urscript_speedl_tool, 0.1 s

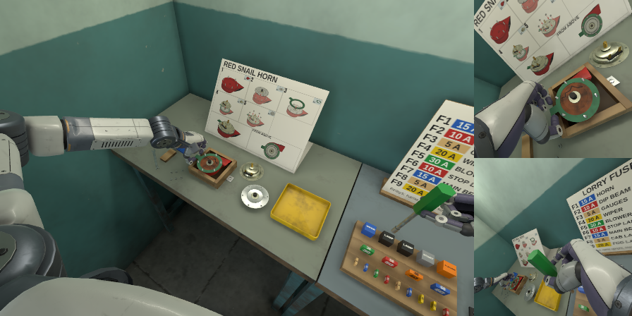R 374 385 219, -83 31 46, 48 0 88, 12, tips 15 27 124, 15 63 125, 7 45 63, -10 43 56, -22 42 51. L -146 607 548, 0 100 0, -52 0 -86, 13, tips 17 -27 106, 18 -67 108, 6 -44 75, -10 -40 66, -22 -39 59. Base. Head 24 48. Camera 646, 0 74 67, 100 0 0

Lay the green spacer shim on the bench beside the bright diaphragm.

speedl(in_tool([0.000, 0.000, 0.000, 0.00, 0.00, 0.00]), a=5) # right
rq_move(255) # right
set_thumb([0.000, 0.000, 0.000]) # right
set_index([0.000, 0.000, 0.000]) # right
set_middle([0.000, 0.000, 0.000]) # right
set_ring([0.000, 0.000, 0.000]) # right
set_little([0.000, 0.000, 0.000]) # right
speedl(in_tool([0.000, 0.000, 0.000, 0.00, 0.00, 0.00]), a=5) # left
rq_move(225) # left
set_thumb([-0.004, -0.021, 0.001]) # left
set_index([0.008, 0.024, 0.008]) # left
set_middle([0.000, 0.000, 0.000]) # left
set_ring([0.000, 0.000, 0.000]) # left
set_little([0.000, 0.000, 0.000]) # left
set_base([0.000, 0.000, 0.00])
set_head([0.00, 0.00])
